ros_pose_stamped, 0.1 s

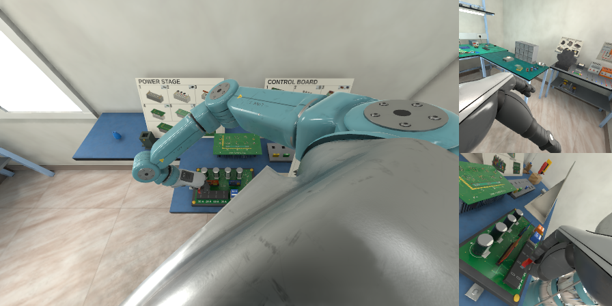R 327 -116 885, -3 -3 -100, -71 -70 5, 2, tips 15 38 124, 20 55 126, 4 56 125. L 421 297 1185, 76 11 -64, 15 -99 0, 96, tips 15 12 123, 21 -106 124, 4 -106 125. Base. Head -44 56. Camera 90 -48 1448, 40 -39 -83, -69 -72 0
right_pose: {position: {x: 0.3273, y: -0.1156, z: 0.8847}, orientation: {x: 0.923, y: -0.385, z: -0.009, w: 0.023}}
right_gripper: {position: 0.0024}
right_thumb: {thumb_x: 0.0151, thumb_y: 0.0377, thumb_z: 0.1245}
right_index: {index_x: 0.0200, index_y: 0.0545, index_z: 0.1259}
right_middle: {middle_x: 0.0042, middle_y: 0.0555, middle_z: 0.1252}
left_pose: {position: {x: 0.4207, y: 0.2974, z: 1.1845}, orientation: {x: -0.904, y: -0.067, z: -0.421, w: 0.031}}
left_gripper: {position: 0.0960}
left_thumb: {thumb_x: 0.0152, thumb_y: 0.0120, thumb_z: 0.1231}
left_index: {index_x: 0.0212, index_y: -0.1056, index_z: 0.1243}
left_middle: {middle_x: 0.0041, middle_y: -0.1062, middle_z: 0.1253}
base: {forward: 0.0000, left: 0.0000, turn_left: 0.000}
head: {pan: -0.762, tilt: 0.979}

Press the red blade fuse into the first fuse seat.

right_pose: {position: {x: 0.3310, y: -0.1120, z: 0.8647}, orientation: {x: 0.928, y: -0.372, z: -0.004, w: 0.020}}
right_gripper: {position: 0.0000}
right_thumb: {thumb_x: 0.0171, thumb_y: 0.0536, thumb_z: 0.1191}
right_index: {index_x: 0.0204, index_y: 0.0432, index_z: 0.1217}
right_middle: {middle_x: 0.0039, middle_y: 0.0505, middle_z: 0.1228}
left_pose: {position: {x: 0.4205, y: 0.2968, z: 1.1846}, orientation: {x: -0.904, y: -0.066, z: -0.421, w: 0.030}}
